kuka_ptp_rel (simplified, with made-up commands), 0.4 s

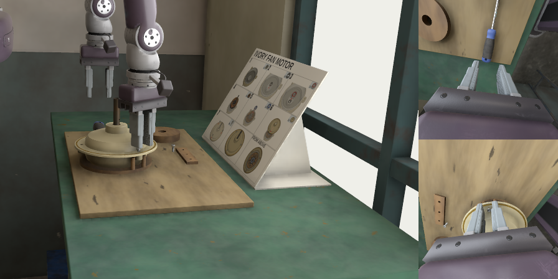R joints -18 56 7 108 1 9 -103, 412 -72 904, 1 1 -100, -87 -50 -1, 19. L joints 12 18 54 96 0 12 79, 354 252 945, -1 0 -100, -100 0 1, 40. Torso joints 836. Base. Camera 199 -1208 1238, 29 92 -27, 96 -29 6

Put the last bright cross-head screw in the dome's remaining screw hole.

R: PTP_REL {A1 -2.20, A2 -1.91, A3 -2.18, A4 -1.75, A5 -1.03, A6 5.76, A7 12.49}
R: GRIP(26.1)
L: PTP_REL {A1 0.01, A2 0.05, A3 -0.03, A4 -0.06, A5 0.01, A6 0.05, A7 -0.02}
